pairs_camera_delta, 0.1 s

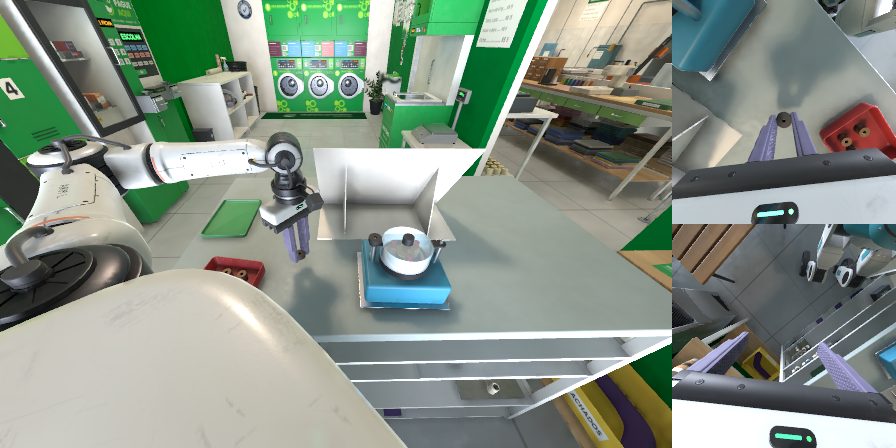R 466 217 29, 0 78 63, -67 -47 58, 128. L -93 73 567, 0 78 63, -64 48 -60, 26. Base. Head 48 39. Camera 1325, 0 -78 -63

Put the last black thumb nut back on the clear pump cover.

R: position x=+0 y=+0 z=+0 | L: position x=+19 y=-32 z=-29 rotation rx=+0.0 ry=-6.1 rz=-4.3 grip=-8 | base forward=+0 left=+0 turn_left=+0.0
